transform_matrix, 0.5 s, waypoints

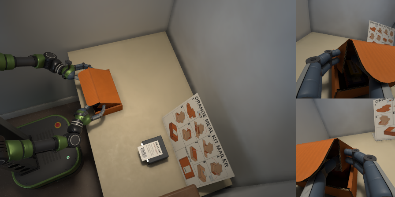R 480 -99 900, 96 23 -15, 21 -97 -15, 0, tips 0 -10 145, 12 4 144, -12 5 145. L 488 113 902, 93 -32 -15, -30 -94 15, 26, tips 0 22 145, 12 -21 146, -12 -22 147. Base. Camera 406 -577 2106, 24 33 -91, 91 -40 10
right matrix: 0.179 0.211 0.961 0.480 -0.113 -0.966 0.233 -0.099 0.977 -0.150 -0.149 0.900; gripper: 0.000; thumb: 0.000 -0.010 0.145; index: 0.012 0.004 0.144; middle: -0.012 0.005 0.145
left matrix: 0.188 -0.302 0.935 0.488 0.095 -0.942 -0.323 0.113 0.977 0.150 -0.149 0.902; gripper: 0.026; thumb: 0.000 0.022 0.145; index: 0.012 -0.021 0.146; middle: -0.012 -0.022 0.147
base: 0.000 0.000 0.000

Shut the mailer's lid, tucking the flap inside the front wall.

right matrix: 0.181 0.218 0.959 0.480 -0.115 -0.964 0.240 -0.098 0.977 -0.154 -0.149 0.900; thumb: 0.000 0.020 0.125; index: 0.012 -0.016 0.134; middle: -0.012 -0.016 0.134
left matrix: 0.202 -0.334 0.921 0.458 0.029 -0.938 -0.346 0.145 0.979 0.096 -0.180 0.913; index: 0.012 -0.022 0.146; middle: -0.012 -0.021 0.147
